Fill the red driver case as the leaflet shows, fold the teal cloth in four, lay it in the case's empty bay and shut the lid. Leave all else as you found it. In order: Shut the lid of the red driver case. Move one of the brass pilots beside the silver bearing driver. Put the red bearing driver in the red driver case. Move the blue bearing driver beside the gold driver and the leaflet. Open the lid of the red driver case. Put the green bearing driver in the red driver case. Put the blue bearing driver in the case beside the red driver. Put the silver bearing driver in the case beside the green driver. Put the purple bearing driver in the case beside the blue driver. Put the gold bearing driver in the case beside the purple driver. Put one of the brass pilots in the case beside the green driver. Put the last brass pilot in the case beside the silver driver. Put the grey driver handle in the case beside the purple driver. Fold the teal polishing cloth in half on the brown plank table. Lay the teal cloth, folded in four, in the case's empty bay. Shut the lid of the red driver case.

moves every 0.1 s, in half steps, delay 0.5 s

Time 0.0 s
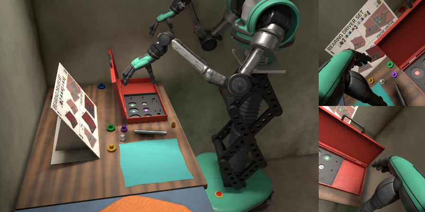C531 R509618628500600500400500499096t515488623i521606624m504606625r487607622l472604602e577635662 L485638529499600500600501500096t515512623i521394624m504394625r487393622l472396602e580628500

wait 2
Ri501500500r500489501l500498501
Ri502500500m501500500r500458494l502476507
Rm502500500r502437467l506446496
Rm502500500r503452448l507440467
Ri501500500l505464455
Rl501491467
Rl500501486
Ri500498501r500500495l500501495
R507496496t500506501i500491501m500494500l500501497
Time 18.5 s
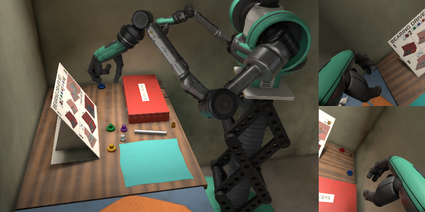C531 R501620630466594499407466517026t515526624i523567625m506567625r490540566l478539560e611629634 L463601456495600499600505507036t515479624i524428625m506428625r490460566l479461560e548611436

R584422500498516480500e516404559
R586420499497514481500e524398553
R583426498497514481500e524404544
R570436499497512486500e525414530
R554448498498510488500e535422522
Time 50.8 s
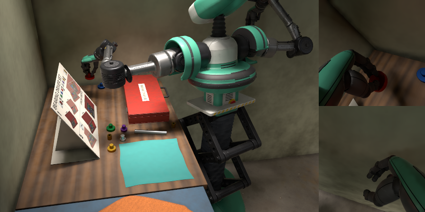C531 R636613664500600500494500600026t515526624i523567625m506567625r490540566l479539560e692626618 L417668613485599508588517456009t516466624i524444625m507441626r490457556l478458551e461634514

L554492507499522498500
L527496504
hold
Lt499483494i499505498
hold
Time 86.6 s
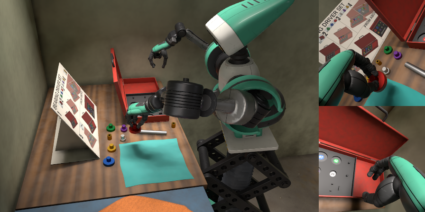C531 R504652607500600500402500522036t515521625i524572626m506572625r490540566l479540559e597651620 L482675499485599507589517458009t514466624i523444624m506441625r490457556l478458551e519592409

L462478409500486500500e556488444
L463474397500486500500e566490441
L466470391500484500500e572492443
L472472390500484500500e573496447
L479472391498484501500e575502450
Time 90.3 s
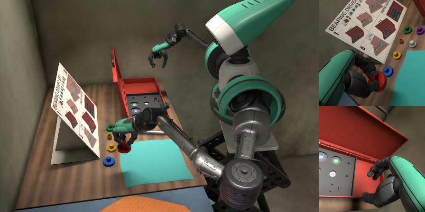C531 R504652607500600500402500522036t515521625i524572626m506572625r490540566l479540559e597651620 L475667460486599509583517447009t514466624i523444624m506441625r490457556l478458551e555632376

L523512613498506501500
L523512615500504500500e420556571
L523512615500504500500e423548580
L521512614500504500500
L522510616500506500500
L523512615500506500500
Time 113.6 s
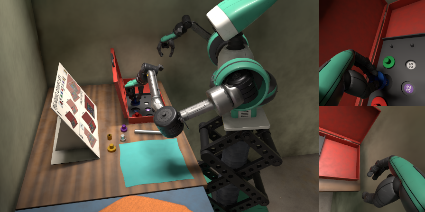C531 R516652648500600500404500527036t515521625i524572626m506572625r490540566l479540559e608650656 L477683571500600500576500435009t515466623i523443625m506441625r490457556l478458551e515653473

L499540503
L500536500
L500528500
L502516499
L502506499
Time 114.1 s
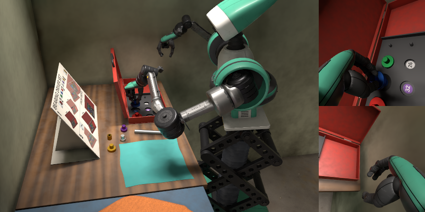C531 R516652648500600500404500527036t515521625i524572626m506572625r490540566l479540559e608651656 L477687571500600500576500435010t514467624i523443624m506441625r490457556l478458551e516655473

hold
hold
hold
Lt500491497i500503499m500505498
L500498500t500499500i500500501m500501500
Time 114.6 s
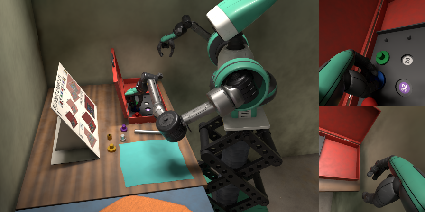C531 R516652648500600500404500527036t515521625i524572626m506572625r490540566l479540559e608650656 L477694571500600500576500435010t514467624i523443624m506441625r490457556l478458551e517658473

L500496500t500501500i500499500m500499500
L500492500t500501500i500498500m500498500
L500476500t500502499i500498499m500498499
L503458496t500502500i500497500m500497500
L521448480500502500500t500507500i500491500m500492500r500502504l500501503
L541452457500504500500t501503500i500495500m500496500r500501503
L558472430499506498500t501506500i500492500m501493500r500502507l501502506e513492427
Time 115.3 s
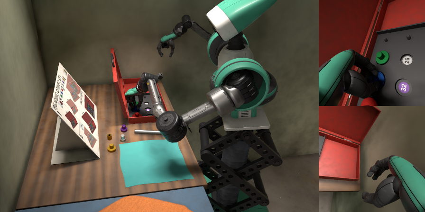C531 R516652648500600500404500527036t515521625i524572626m506572625r490540566l479540559e608651656 L477694571500600500576500435013t514469624i523442625m506440626r490457556l478458551e517658473

L562492412497508499500t501505501i500494501m501495500l500501504
L543506395497508499500r500500504l500500503
L512508389499510498500t500502500r500500502l500500502
L476508388499510498500i500499500r500500502
L451508392499510498500
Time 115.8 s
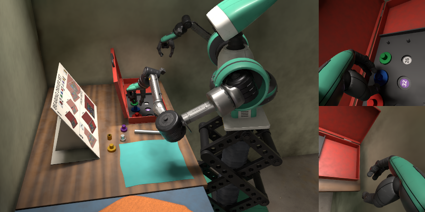C531 R515652648500600500404500527036t515521625i524572626m506572625r490540566l479540559e608650656 L482684566500600501575501434025t515474624i523434625m506433625r490458559l478459553e518655465

L437506396499508498500l500500501
L431506398500508500500
L431504401500508500500e530466450
L433504406500506500500l501501501
L446502425500506500500
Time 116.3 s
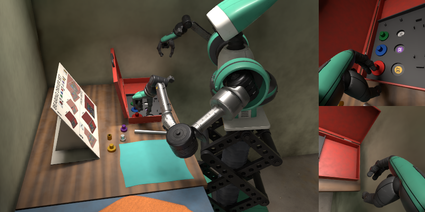C531 R516652648500600500404500527036t515521625i524572626m506572625r490540566l479540559e609651656 L486685540499600500570500428036t515479624i523428626m507428625r490459565l478460558e529652440

L462504448
L482502471
L494500489500500500500
hold
hold
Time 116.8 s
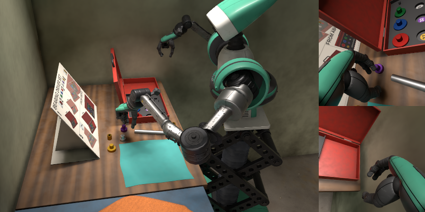C531 R516652648500600500404500527036t515521625i524572626m506572625r490540566l479540559e608651656 L470687516500600500565500424036t515479624i523428626m507428625r490459566l479461560e536645429

L502516499
L503534496t500498500i500503500m500503500
L502546495t500492500i500509500m500508500
L502542495t500489500i500512500m500512500
L503526496t500489500i500512500m500512500
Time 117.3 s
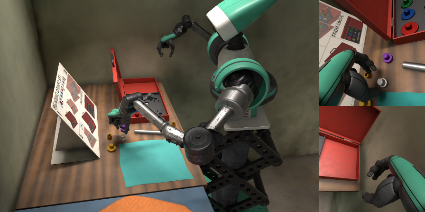C531 R516652648500600500404500527036t515521625i524572626m506572625r490540566l479540559e608651656 L467687511500600500564500423036t515479624i523428626m507428625r490459566l479461560e537644428

L502510499t500491500i500506500m500505500
Lt500501500
Lt500495498i499504498m499504498l500500499
Lt501487495i499508497m499508496r500500497l500500497
Lt502481493i498509497m499509496l501500497
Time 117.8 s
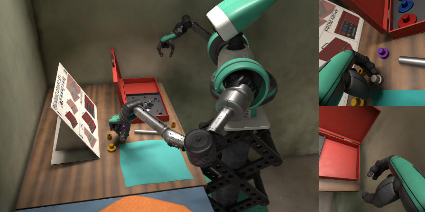C531 R515652648500600500404500527036t515521625i524572626m506572625r490540566l479540559e608651656 L467696510500600500564500423014t515469624i524440626m507440626r490459566l479461560e538647428

Lt501488496i499506498m500505498r500500497
Lr500500497l501499497
hold
L500488500r500500497l500500498
L500470500r500500497l500500498
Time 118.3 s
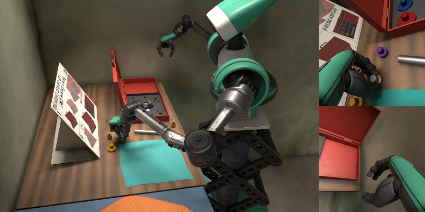C531 R516652648500600500404500527036t515521625i524572626m506572625r490540566l479540559e608651656 L467696510500600500564500423010t515467624i524442625m506442625r490460563l479461557e538647428

L503446505
L510428510
L526430527r500499498l500499499
L550454550
L567478573l500499499e482502517
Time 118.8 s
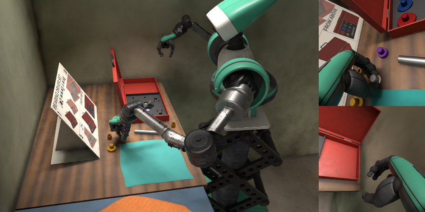C531 R515652648500600500404500527036t515521625i524572626m506572625r490540566l479540559e608651656 L467694510500600500564500423010t515467624i524442625m506442625r490460559l479461554e538646428

L575492584t501487496i498507497m500506497r499499499l500499499
L570496592t502485495i498508497m500507497
L561500599t502483494i498509497m500508496r499498499
L546500605
L532504610
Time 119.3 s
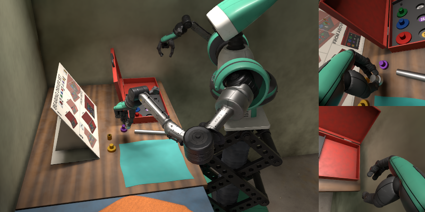C531 R516652648500600500404500527036t515521625i524572626m506572625r490540566l479540559e608651656 L474681517500600500564500423010t515467624i524442625m506442625r491459557l479460552e536644428

L518504613
L510506615e452514604
L506506615
L504506616
L503506614
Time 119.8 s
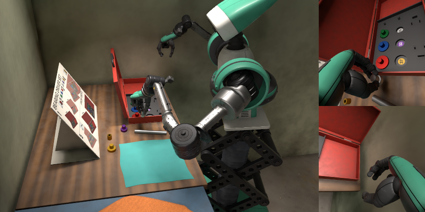C531 R516652648500600500404500527036t515521625i524572626m506572625r490540566l479540559e608650656 L489681544500600500564500423010t515467624i524442625m507442625r490457556l478459551e525651444

L502506613
L502504597
L502502574
L501502545
L499502519
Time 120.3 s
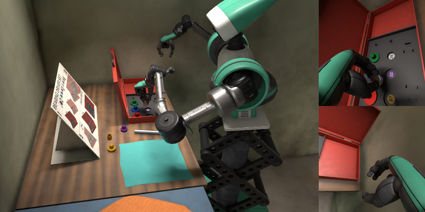C531 R515652648500600500404500527036t515521625i524572626m506572625r490540566l479540559e608651656 L491682573500600499564499423010t515467624i524442625m507442625r490457556l478459551e515653471

hold
hold
L500498500
L500502500
L500516500
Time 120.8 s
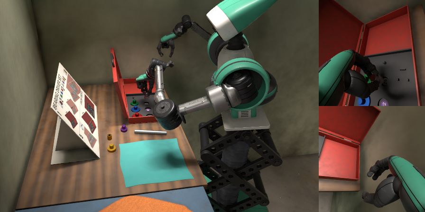C531 R516652648500600500404500527036t515521625i524572626m506572625r490540566l479540559e608651656 L491683589500600499564499423010t515467624i524442625m507442625r490457556l478459551e514653487

L498532501e504506495
L498540501
L497540499
L499536498
L500530500
L500518500
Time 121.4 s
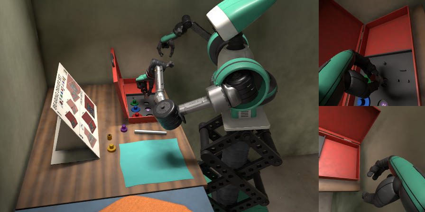C531 R516652648500600500404500527036t515521625i524572626m506572625r490540566l479540559e608651656 L491685589500600500564500423010t515467624i524442625m507442625r490457556l478459551e515654486

hold
hold
L500500500t501487496i499507498m499506498
Lt500496499i500502499m500502499
L500498500t500501500i500499500m500499500
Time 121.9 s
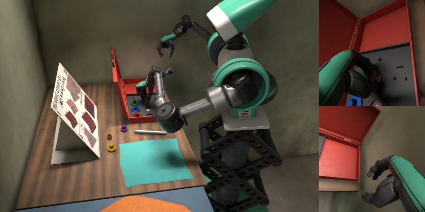C531 R516652648500600500404500527036t515521625i524572626m506572625r490540566l479540559e609650656 L490694589500600500564500423010t515467624i524442625m507442625r490457556l478459551e516656486

L500494500t500501500m500499500
L500476500t500501500i499498500m500498500
L501458497t500502500i500498500m500498500
L498446480500494500500t500506500i500492500m500493500r500501501l500501501
L495450457500488500500t500503500i500495500m500496500r500501502l501502502
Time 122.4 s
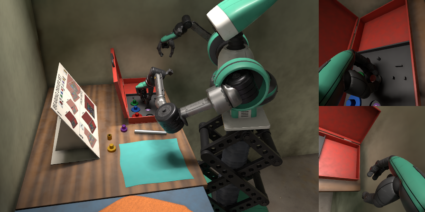C531 R516652648500600500404500527036t515521625i524572626m506572625r490540566l479540559e609650656 L490694589500600500564500423011t515468624i524442625m507441625r490457556l478459551e516657486

L491468425500478500500t500507500i500492500m500493500r500502506l501502505
L488488397499470498500t500506500i500493500m500493500r500500504l500500504e505502420
L485502383499464498500t500504500r500500503l500500503e511504407
L484502382500464500500r500500502l500500502
L485504381498464501500r500500502
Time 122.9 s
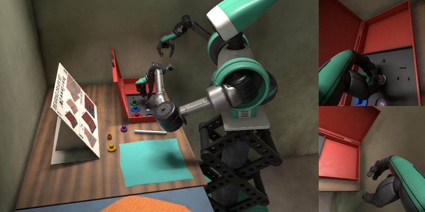C531 R516652648500600500404500527036t515521625i524572626m506572625r490540566l479540559e609650656 L490685585500600500567500425023t515473624i524435626m507435625r490458557l478460552e515654483

L487504380497464499500r500500502l501500502
L485504381499464498500r500500502
L483504384499462498500l501500502e536488419
L480504400497460499500r500501501e528488439
L471504422497460499500r500501501e518492463
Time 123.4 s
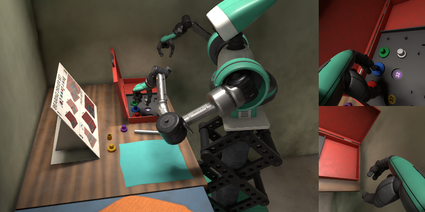C531 R515652648500600500404500527036t515521625i524572626m506572625r490540566l479540559e608651656 L487684558500600501585501447035t515478624i524428626m507428625r490459563l478461557e519655461

L445510448499462498500e502498492
L418514467500464500500
L419514489498472501500r500500501
L441508505498480501500
L469504510
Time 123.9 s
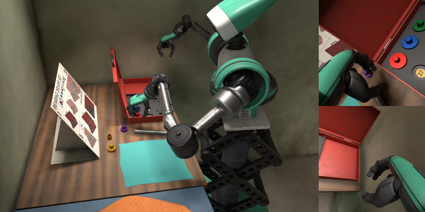C531 R516652648500600500404500527036t515521625i524572626m506572625r490540566l479540559e609650656 L482685532500600500597500477035t515478624i524428626m507428625r490459565l479461560e527654444

hold
hold
hold
hold
L500516500
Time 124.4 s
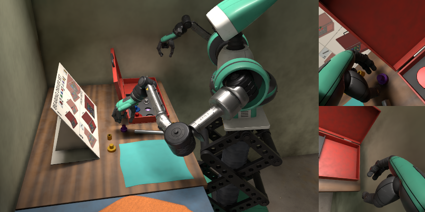C531 R515652648500600500404500527036t515521625i524572626m506572625r490540566l479540559e608651656 L466688529501600500600499499035t515478624i524428626m507428625r490460566l479461560e523654450

L500532500500498500500t500498500i500503500m500502500
L500542500t500493500i500509500m500508500
L500538500t500489500i500513500m500511500
L501526502t500490500i500512499m500512500
Lt500491500i500506499m500505500
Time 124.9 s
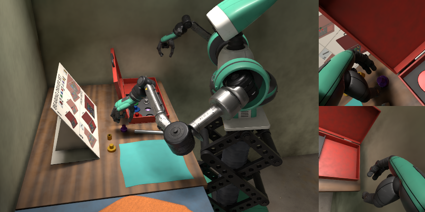C531 R516652648500600500404500527036t515521625i524572626m506572625r490540566l479540559e608651656 L466688529500600500600500498035t515478624i524428626m507428625r490460566l479461560e523655450

Lt500502500i500501500
Lt501495498i499503499m499503498r500500499l500500499
Lt502488496i498507498m499507497r500500497l500500497
Lt502482493i498509497m499508496
Lt502483494r500500497l501500497
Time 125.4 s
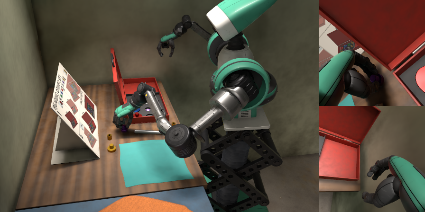C531 R516652648500600500404500527036t515521625i524572626m506572625r490540566l479540559e608651656 L466696529500600500600500499012t515468625i524441625m507440626r490460566l479461560e525657450

Lt501488497i499507498m500506498r500500497
Lt501489497l501499498
L500490500r500500497l500500498
L500470500l500500498
L504446498r500499497l500500498e488478495
